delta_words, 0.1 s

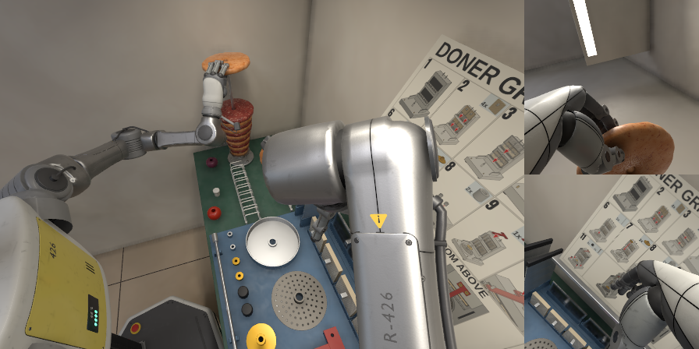R 126 389 234, 0 100 0, 88 0 47, 104, tips 9 -10 133, 25 112 135, 7 113 135, -11 113 131. L -145 405 833, 16 -9 98, -2 99 10, 13, tips 16 -33 134, 26 -62 136, 7 -61 135, -11 -60 132. Base. Camera 899, -3 75 66, 100 4 0

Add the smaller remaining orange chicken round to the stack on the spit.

R right 0 tipaway 0t500500500m500500500r500500500 L down 12 tipaway 0 close 12t505460481i495525487m499511494r500508497 B500500500
